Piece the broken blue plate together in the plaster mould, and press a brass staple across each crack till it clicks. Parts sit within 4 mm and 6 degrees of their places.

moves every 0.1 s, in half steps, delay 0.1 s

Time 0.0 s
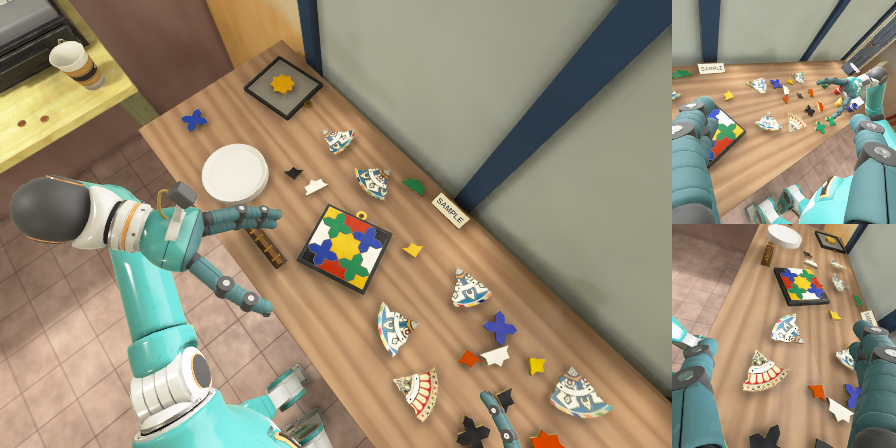C571 R547648213451552570566470569126t500425646i512574647m488574647e570663114 L472601277588546487507460409126t500575645i512426647m488426647e393640305

hold
R500492500 L498494498
R498476500e498484504 L496478498e512484505
R498458498502500498500e494466504 L496460498502500498500e516468505
R500448498e492456504 L498448498e512456503
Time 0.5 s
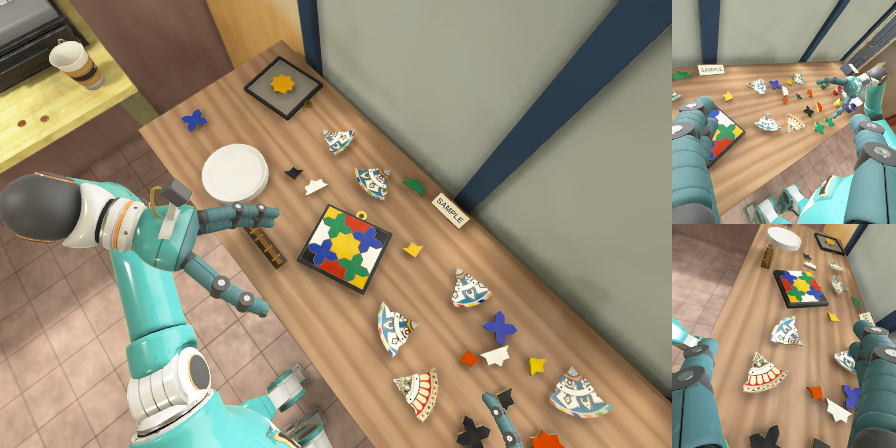C571 R547642213451552570566469569126t500425646i512574647m488574647e570658114 L471595276588545487507461408126t500575645i512426647m488426647e395636306

R500450500e492454506 L498448498e508452500
R500454500e490454504 L500454500e504458498
R500466500e486462501 L502468502e502468498
R502486502498500502500e484476499 L506484504498500502500e504484498
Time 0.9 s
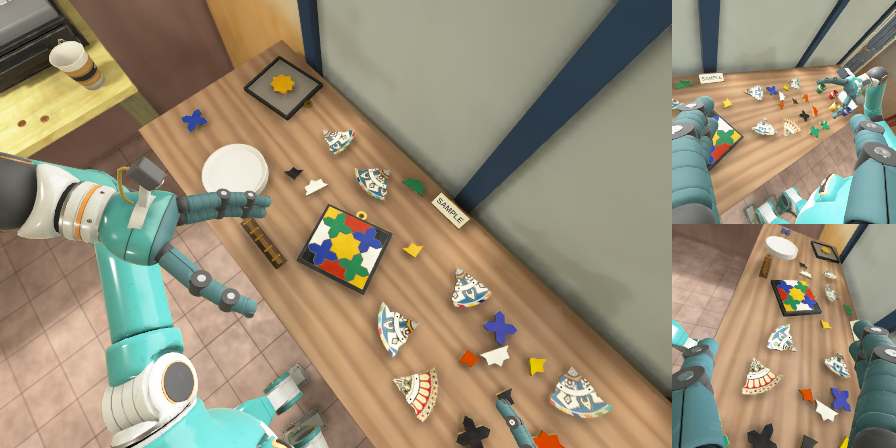C571 R547633213451552570566469569126t500425646i512574647m488574647e568651115 L471586276588545487507461408126t500575645i512426647m488426647e396628306

R504504502e490494500 L506500504e506498500
L504506502
hold
hold
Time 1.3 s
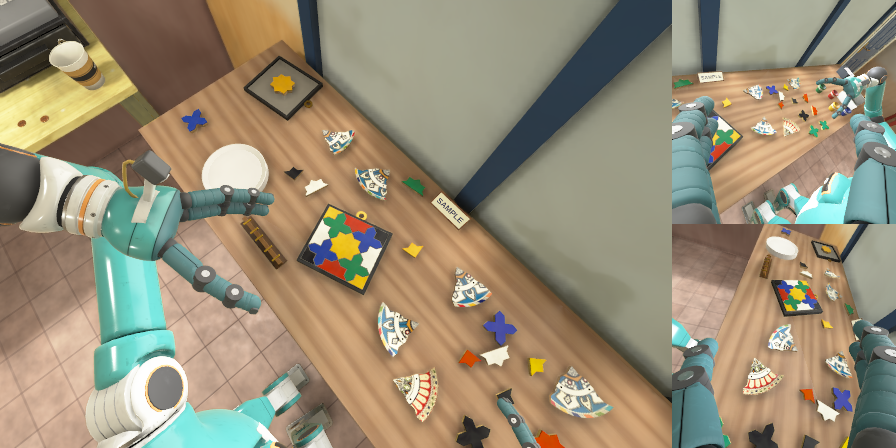C571 R547633214451552570566470569126t500425646i512574647m488574647e566649115 L472586277588546486507460409126t500575645i512426647m488426647e397627306

hold
B502500503
B509501516
B520503534
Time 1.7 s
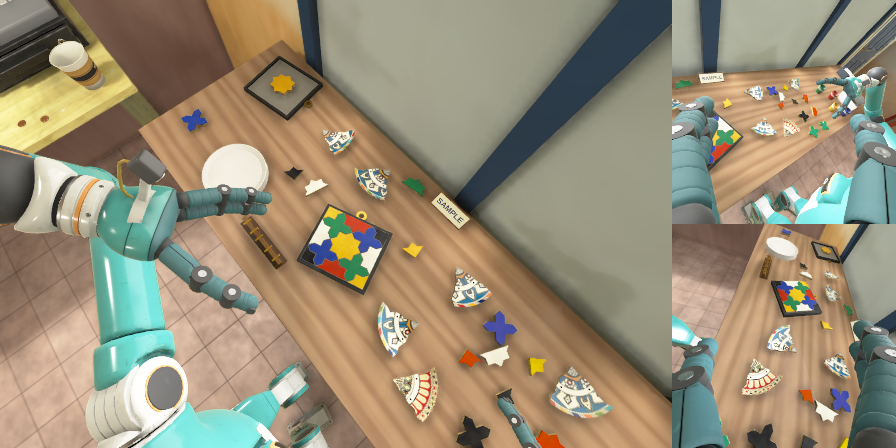C571 R547633214450552569565470569126t500425646i512574647m488574647e566648116 L471585277588546487508460409126t500575645i512426647m488426647e396626306

B529504548
B533504553
B530504548
B521503534
